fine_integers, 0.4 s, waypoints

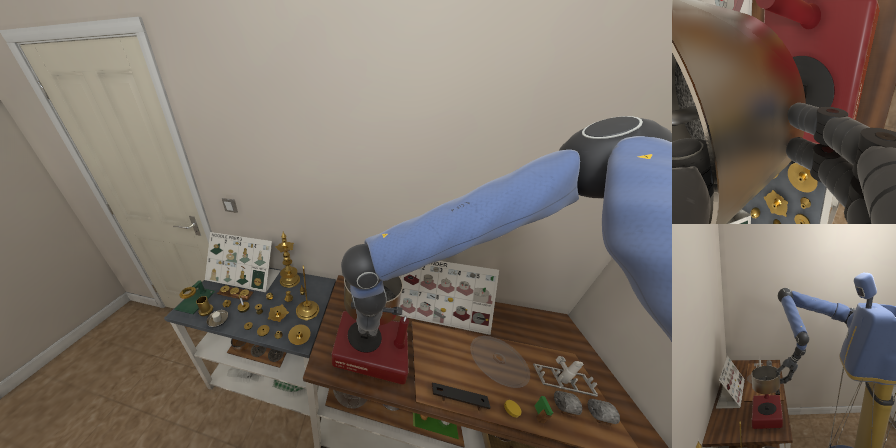R 634 93 1137, 49 4 -87, -86 -11 -49, 2, tips 0 -12 176, 15 12 179, -15 13 178. Base. Camera 145 30 1759, 81 30 -50, 34 -94 0
63350,9269,113667,-20391,18096,-4962,169,0,-1175,17554,1517,1215,17851,-1517,1272,17838,0,0,0

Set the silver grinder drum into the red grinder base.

62939,10175,105591,-19946,17765,-5378,0,0,1598,15927,1517,-1283,16642,-1517,-1187,16593,-6,11,3
